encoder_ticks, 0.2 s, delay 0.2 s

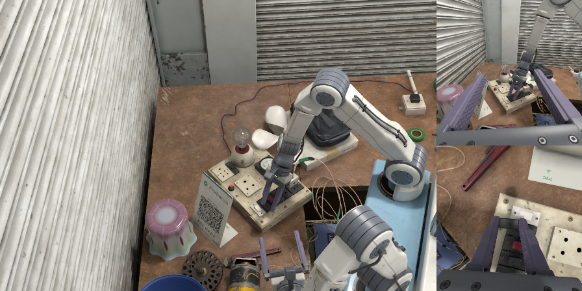R joints 3 41 124 77 23 36, 670 -108 91, 16 38 -91, 92 -39 0, 32. L joints 54 16 139 62 98 29, 550 195 403, 44 -90 -7, -89 -44 12, 80. Torso joints 655. Camera 361 921 1635, 28 -60 -75, -94 -35 -7
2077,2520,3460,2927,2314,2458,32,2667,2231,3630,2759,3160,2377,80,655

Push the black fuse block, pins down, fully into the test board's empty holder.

2102,2534,3444,2996,2292,2476,0,2667,2231,3630,2759,3160,2377,80,655
